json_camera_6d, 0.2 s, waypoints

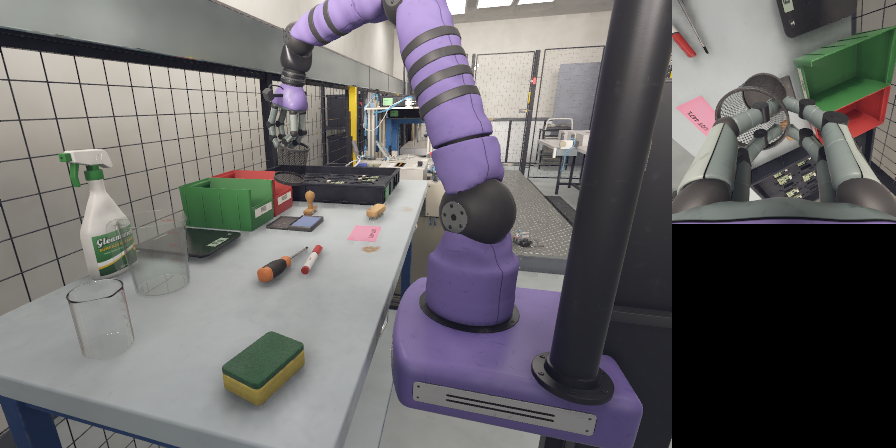R -137 -213 974, -21 88 44, -80 -41 44, 1, tips 18 -10 146, 18 6 146, -18 8 146, -18 -10 147. Camera 339, -2 -95 -30
{"arm": {"position": [-0.137, -0.213, 0.974], "rotation": [-0.564, 0.258, -0.785, -0.800, -0.407, 0.441], "gripper": 0.001, "thumb": [0.018, -0.010, 0.146], "index": [0.018, 0.006, 0.146], "middle": [-0.018, 0.008, 0.146], "ring": [-0.018, -0.010, 0.147]}}

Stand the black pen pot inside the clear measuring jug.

{"arm": {"position": [-0.167, -0.207, 0.930], "rotation": [-0.495, 0.266, -0.827, -0.840, -0.389, 0.378], "gripper": 0.000, "thumb": [0.018, -0.006, 0.144], "index": [0.018, 0.000, 0.144], "middle": [-0.018, 0.001, 0.144], "ring": [-0.018, -0.001, 0.143]}}
